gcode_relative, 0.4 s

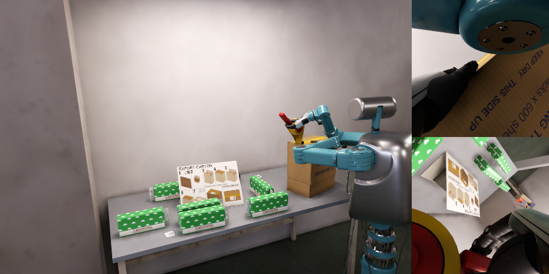R 578 -36 1292, 98 -17 -8, 12 87 -47, 17, tips 15 29 124, 25 58 125, 11 62 125. L 436 -205 1070, 33 -35 -88, -75 47 -47, 30, tips 55 -104 74, 27 -143 97, 4 -154 101. Base. Camera -341 1588 1607, 71 -67 -21, -69 -72 -5

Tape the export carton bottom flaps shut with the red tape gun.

T1 G91 G1 X0.0 Y0.0 Z0.0 A0.0 B0.0 C0.0 S0.0
T1 M100 (thumb) 1.4 0.9 -0.1
T1 M100 (index) 0.8 0.9 0.7
T1 M100 (middle) -0.6 0.5 0.3
T2 G91 G1 X0.0 Y0.0 Z0.0 A0.0 B0.0 C0.0 S15.2
T2 M100 (middle) 0.1 0.1 1.2
